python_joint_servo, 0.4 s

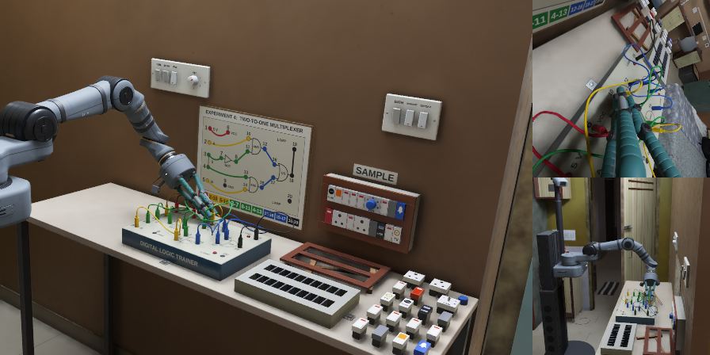R joints -5 5 73 69 -83 75 24, 657 -220 81, -5 -79 -61, -2 -61 79, 14. Torso joints 773. Base. Camera -688 -1132 682, 84 46 -28, 49 -87 7
arm.servo_j([-0.080, 0.080, 1.269, 1.202, -1.441, 1.303, 0.423])
arm.gripper.move(0.014)
torso.move(0.773)
base.move(0.000, 0.000, 0.000)

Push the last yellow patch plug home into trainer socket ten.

arm.servo_j([-0.068, 0.086, 1.247, 1.216, -1.392, 1.259, 0.398])
arm.gripper.move(0.000)
